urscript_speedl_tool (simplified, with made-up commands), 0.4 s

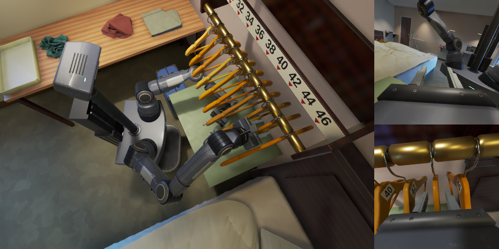R 276 678 211, 84 40 36, 39 0 -92, 44. L 86 1035 326, -73 -5 -68, -67 -14 73, 50. Base. Camera 1966, -4 95 32, 100 4 0

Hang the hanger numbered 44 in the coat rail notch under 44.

right: speedl(in_tool([-0.005, 0.000, -0.011, 0.00, 0.00, 0.00]), a=5)
right: rq_move(154)
left: speedl(in_tool([0.000, 0.000, 0.000, 0.00, 0.00, 0.00]), a=5)
left: rq_move(138)
set_base([0.000, 0.000, 0.000])
